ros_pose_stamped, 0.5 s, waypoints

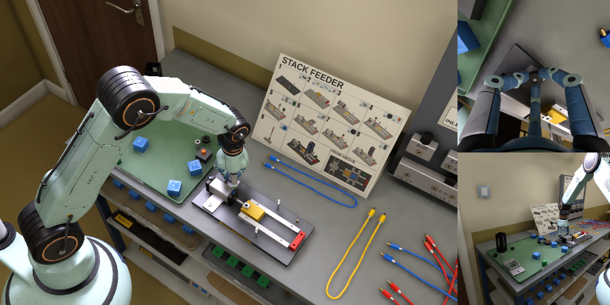R 461 -181 941, 0 0 -100, 16 -99 0, 20, tips 0 -17 146, 19 6 146, -11 11 145. Base. Camera -181 -621 2104, 49 35 -80, 57 -82 -1
pose: {position: {x: 0.4609, y: -0.1805, z: 0.9410}, orientation: {x: -0.997, y: -0.082, z: 0.000, w: 0.002}}
gripper: {position: 0.0195}
thumb: {thumb_x: 0.0000, thumb_y: -0.0169, thumb_z: 0.1457}
index: {index_x: 0.0195, index_y: 0.0061, index_z: 0.1458}
middle: {middle_x: -0.0115, middle_y: 0.0111, middle_z: 0.1448}
base: {forward: 0.0000, left: 0.0000, turn_left: 0.000}

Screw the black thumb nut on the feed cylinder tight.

pose: {position: {x: 0.4609, y: -0.1805, z: 0.9410}, orientation: {x: -0.995, y: -0.098, z: -0.001, w: 0.001}}
gripper: {position: 0.0114}
thumb: {thumb_x: 0.0010, thumb_y: 0.0034, thumb_z: 0.1340}
index: {index_x: -0.0100, index_y: -0.0043, index_z: 0.1269}
middle: {middle_x: 0.0078, middle_y: -0.0059, middle_z: 0.1288}
